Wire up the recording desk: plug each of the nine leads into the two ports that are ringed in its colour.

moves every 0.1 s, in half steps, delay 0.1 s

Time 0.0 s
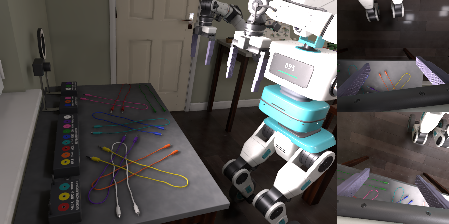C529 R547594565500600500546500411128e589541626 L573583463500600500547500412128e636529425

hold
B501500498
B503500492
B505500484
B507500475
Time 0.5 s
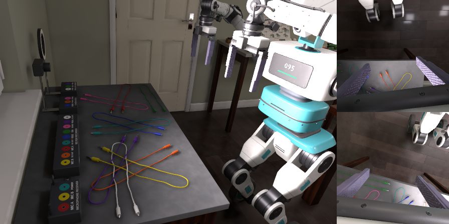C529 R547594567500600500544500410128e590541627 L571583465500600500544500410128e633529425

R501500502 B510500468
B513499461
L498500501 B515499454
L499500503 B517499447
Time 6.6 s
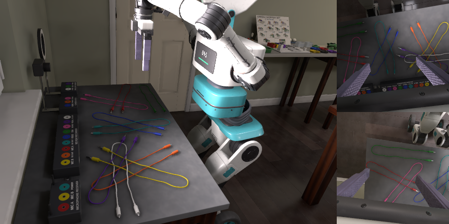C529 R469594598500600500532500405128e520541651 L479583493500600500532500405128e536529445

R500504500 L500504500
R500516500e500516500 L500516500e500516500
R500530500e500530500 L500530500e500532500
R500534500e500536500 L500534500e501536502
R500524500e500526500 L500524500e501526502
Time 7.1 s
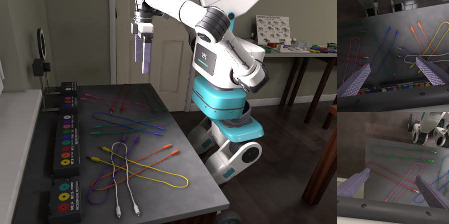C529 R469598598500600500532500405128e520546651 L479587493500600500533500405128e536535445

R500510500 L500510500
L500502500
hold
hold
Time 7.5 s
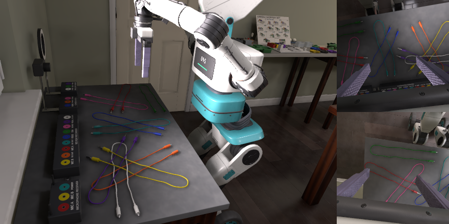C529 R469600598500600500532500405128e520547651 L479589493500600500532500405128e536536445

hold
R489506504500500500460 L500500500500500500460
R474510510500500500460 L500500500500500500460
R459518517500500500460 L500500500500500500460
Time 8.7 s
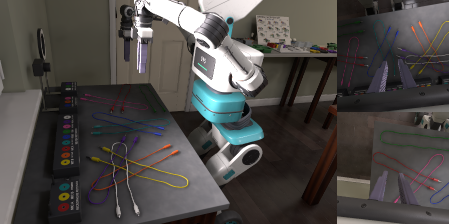C529 R445617607501600500533500405030e509549646 L479590493500600500533500405030e536536445

hold
hold
hold
L500502500
L500506500497502499500
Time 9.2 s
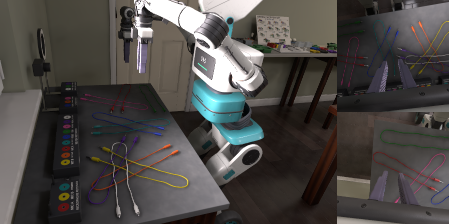C529 R445617607500600500533500405030e509550646 L479590493500600500532500405030e536536445

L499512498496504500500
L497520497492506501500
L496530495488508502500
L495536493484512502500
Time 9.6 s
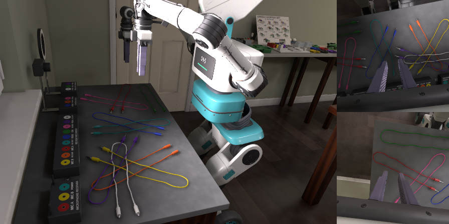C529 R445617607500600500533500405030e509550646 L479594492499600494528494404030e534537446

L495542493482516502500e483516511
L495550493479520501500e478522510
L493556494475524503500e478520515
L492558496474528503500e477518519
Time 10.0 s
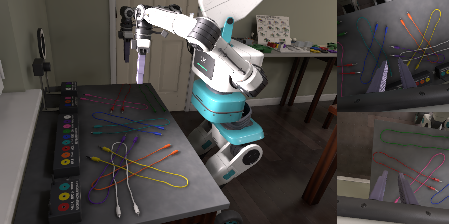C529 R445617606500600500533500405030e509550646 L478605491496597478514479403030e530541449

L492560496472532506500e477522519
L492562501472536506500e475526520
L492564507472540506500e472530523
L492564518472546506500e471532526
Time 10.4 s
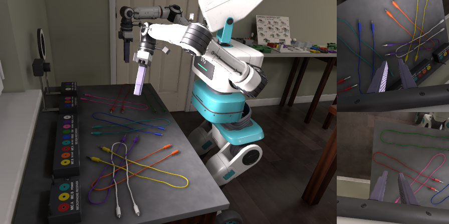C529 R445617607500600500533500405030e509550646 L476619491483590460489458410030e524546454

L488564532476552509500e474534527
L481568552486556514500e478534521
L472566570504554516500e484526510
L466550574520542514500e495512493
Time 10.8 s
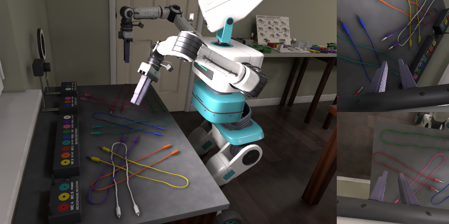C529 R445617607500600500533500405030e509550646 L471634502459583463460447426030e519553459

L462528570534528511500e505500483
L458512565540520511500e511492472
L459498562544516509500e514488469
L461486561546514509500e516488468
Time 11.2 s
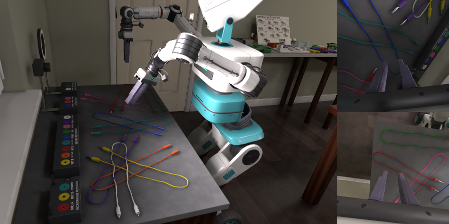C529 R445617607500600500533500405030e509550646 L463638517447585495450464421030e521552455

L463476561546516509500e518488468
L467466561547518511500e518488468
L473456559547518511500e518488468
L481446558547520511500e519490470
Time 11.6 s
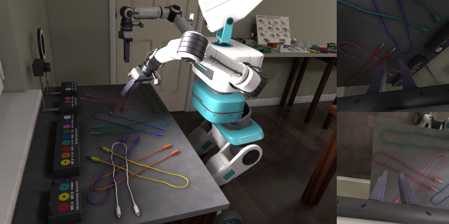C529 R445617607500600500533500405030e509550646 L455631531443576530441488420030e524550448

L488436554545522511500e521490469
L496430548545524511500e521492469
L504422545545526511500e521492471
L515416541541530513500
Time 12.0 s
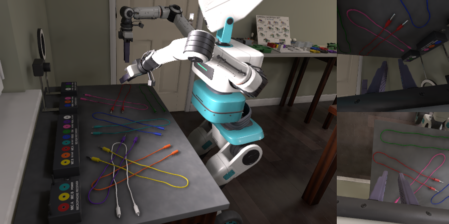C529 R445617607500600500533500405030e509550646 L454616541446556563428507431030e529547442

L527414539537536518500e516496475
L542420540529546528500e509504478
L566438542518558538500e501510487
L592460541508566544500e498512494
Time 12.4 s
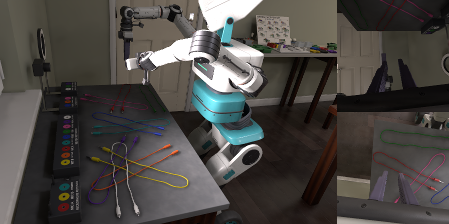C529 R445617606500600500533500405030e509550646 L464599550465530588407502462030e532547438

L611488529502572546500e494512500
L621514511498576546500e489512504
L627534492492576541500e489512504
L626550471488574536500e489514504
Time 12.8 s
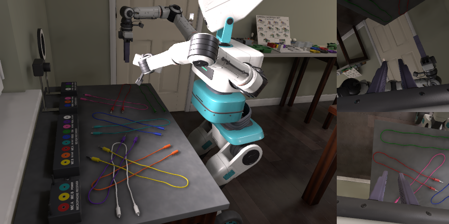C529 R445617607500600500533500405030e509550646 L490600553508528596407469517030e530549438

L619562448486574531500e489514504
L609570426484572525500e489512506
L596574409480570520500e490510508
L580572400476568517500e488512509
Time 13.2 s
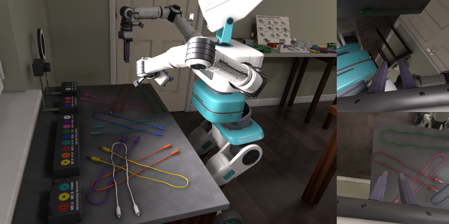C529 R445617607500600500533500405030e509550646 L514615538549545575437458566030e528552438

L562564396476564515500e487512511
L542556399475558513500e488510513
L519548412476550515500e485510518
L502542429476544517500e483510523
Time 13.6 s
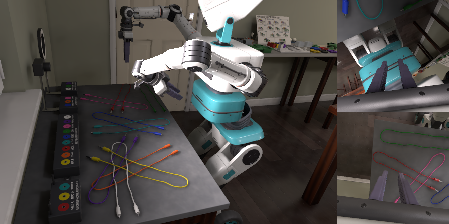C529 R445617607500600500533500405030e509550646 L524628516568562539477467592030e526555440

L486534445477540519500e482510526
L475528460480534520500e480512527
L466522472482528520500e483510528
L461518482484522521500e484510527
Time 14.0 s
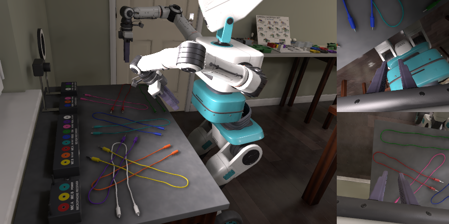C529 R445617606500600500533500405030e509550646 L519634506564576511506481598030e522557446

L462514489486520520500e487508524
L463510492487516517500e489508521
L466506495489514517500e491508516
L469504497491512516500e492508514
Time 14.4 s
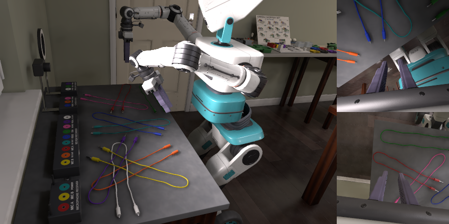C529 R445617607500600500533500405030e509550646 L511637504554584495521493598030e519559451

L471504498494508513500e492506514
L478502499495506508500e494504513
L485502499496506508500e495504510
L489502500498504505500e498502505
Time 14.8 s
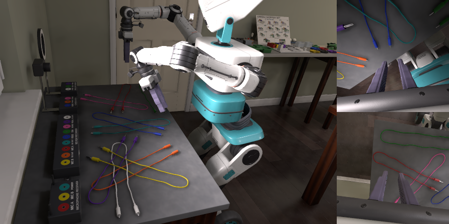C529 R445617607500600500533500405030e509550646 L506637504546588488526499596030e518560453

L494500500499502503500e499502503
hold
hold
hold
L500520500500500500488
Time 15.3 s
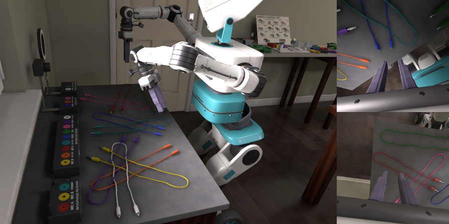C529 R445617607500600500533500405030e509550646 L505637504545588487527500596030e518561453

L500544500
L501556502500502500500
L500560500
L500562500
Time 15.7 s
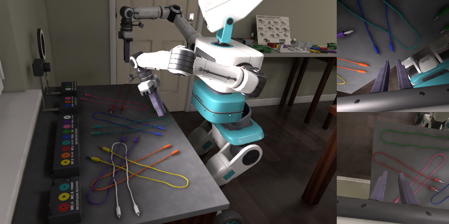C529 R445617607500600500533500405030e509550646 L505647504545588487528500596018e516567454

L500562500
L500556500501502502500
L500548500
L500536500
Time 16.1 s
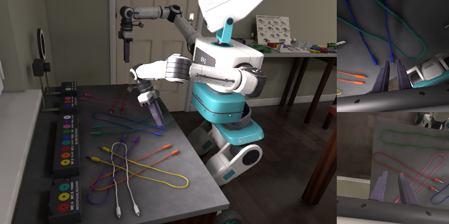C529 R445617607500600500533500405030e509550646 L505660504545588487529500596018e514574455

L500524500
hold
L500510500500500500482
hold
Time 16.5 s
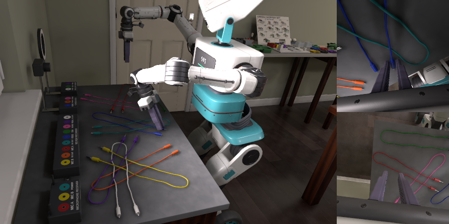C529 R446617607500600500533500405030e509550646 L505663504545588487529500596018e514575456

hold
hold
hold
hold
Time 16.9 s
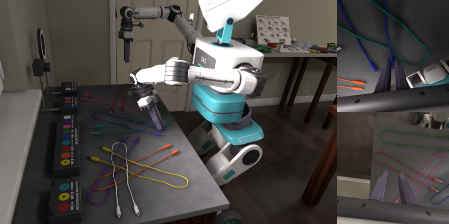C529 R446617607500600500533500405030e509550646 L505663504545588486529500596011e514575456

L502490499
L499468498
L486440492502498506500
L471422485502498512500
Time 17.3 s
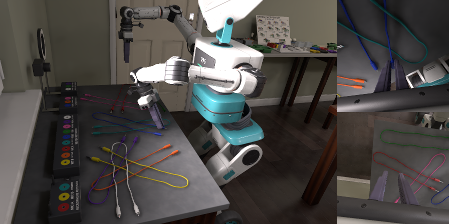C529 R445617607500600500533500405030e509550646 L504658503544589487529500596011e515571454

L442418470506498523500
L416420458511498536500e538436448
L400430449515498548500e547442438
L390442445516496554500
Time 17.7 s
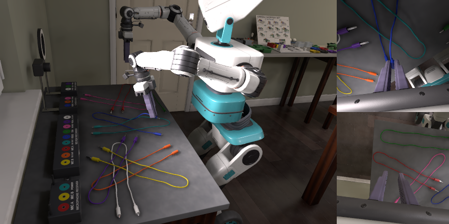C529 R445617607500600500533500405030e509550646 L490641496523597494527500596011e523557443

L382454441515496558500
L377462439516496560500
L375472438515496563500
L372480436515496563500
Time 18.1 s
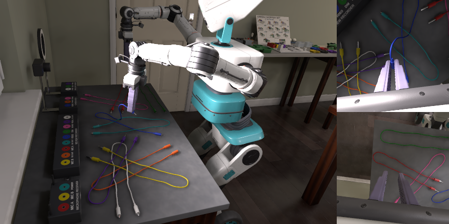C529 R445617607500600500533500405030e509550646 L463631482479598505524500597011e534556427

L372490436515496563500e536532446
L373498438515494563500e526542456
L373506440515494563500e517556464
L378516441513496559500
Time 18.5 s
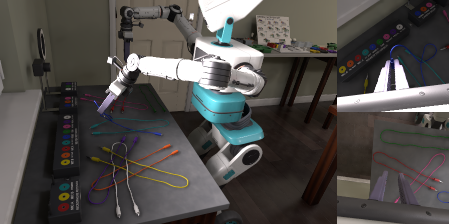C529 R445617607500600500533500405030e509550646 L435628468437576513521500598011e540566418

L394530450510498550500
L413542460508498540500
L440552475505498526500
L465556487502498512500
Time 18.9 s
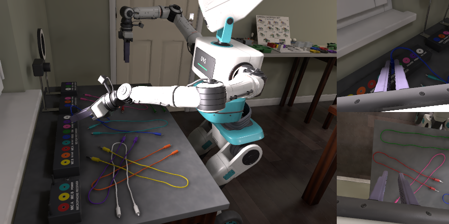C529 R445617607500600500533500405030e509550646 L414635458415550517519500598011e537584417

L483546495
L496534500
L499518503
hold
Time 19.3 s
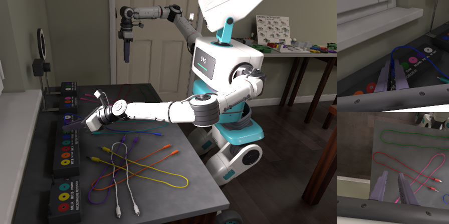C529 R445617607500600500533500405030e509550646 L411644457413547516519500598011e536591418

hold
hold
L499506498
L497510499
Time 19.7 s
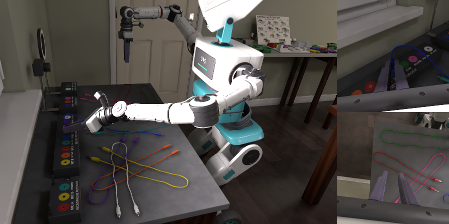C529 R445617607500600500533500405030e509550646 L410644456413547516519500598011e536591419

L500516500e497506503
L502518499
L502518499
L502522499
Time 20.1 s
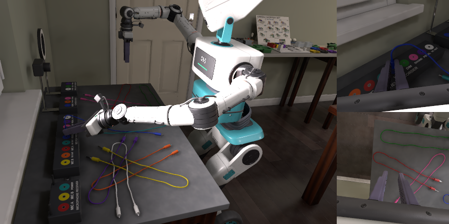C529 R445617607500600500533500405030e509550646 L410647456413546516519500598011e536594419

L504522499
hold
hold
L504534499
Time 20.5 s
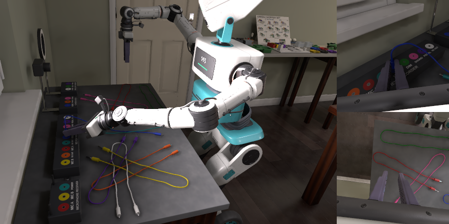C529 R446617607500600500533500405030e509550646 L410648456413546516519500598011e536595419

L504552499
L504554499
L506542498
L504526499
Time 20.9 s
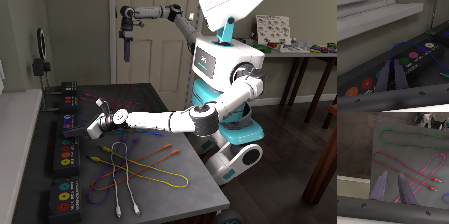C529 R446617607500600500533500405030e509550646 L410649456411543517519500598011e537599419

L502508499
L502498499
L500494500e492476503
L500496500
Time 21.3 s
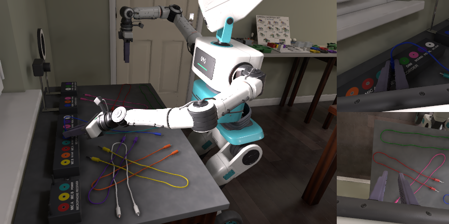C529 R445617607500600500533500405030e509549646 L410649456413547516519500598011e535594419

L500502500
L500504500
hold
hold
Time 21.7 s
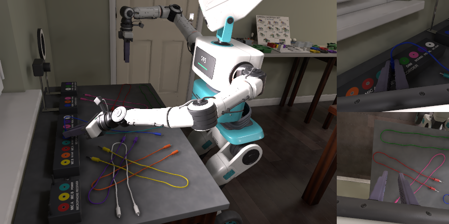C529 R445617607500600500533500405030e509549646 L410649456413547516519500598011e535595420

L500496500
L500490500
L500488500
hold
hold
